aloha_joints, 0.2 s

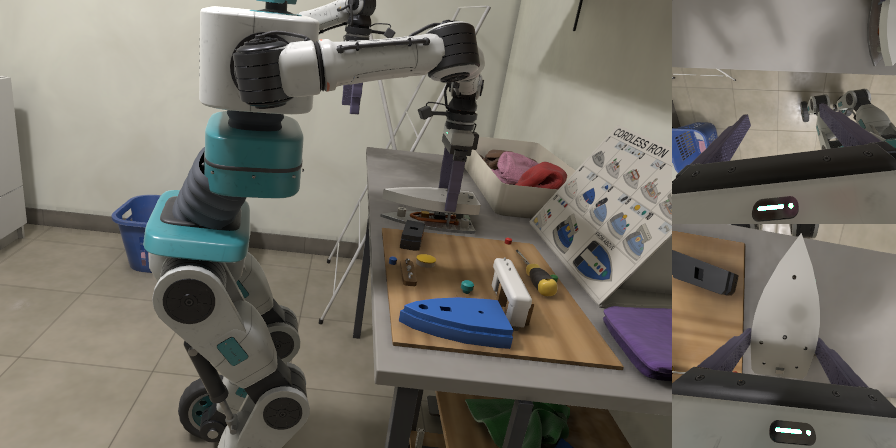R joints 102 0 -113 70 -70 74 76, 493 32 65, 0 -1 -100, 18 98 0, 111. L joints 111 85 -84 128 -71 109 -133, 300 355 211, 0 0 -100, 0 -100 0, 128. Torso joints 301. Base. Camera 24 -1151 451, 16 92 -36, 99 -14 10
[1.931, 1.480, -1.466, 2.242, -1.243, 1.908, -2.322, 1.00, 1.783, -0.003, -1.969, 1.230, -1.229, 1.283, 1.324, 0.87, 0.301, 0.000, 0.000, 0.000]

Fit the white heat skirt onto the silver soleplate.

[1.931, 1.479, -1.466, 2.241, -1.244, 1.908, -2.322, 1.00, 1.770, -0.005, -1.975, 1.226, -1.236, 1.273, 1.324, 0.79, 0.301, 0.000, 0.000, 0.000]
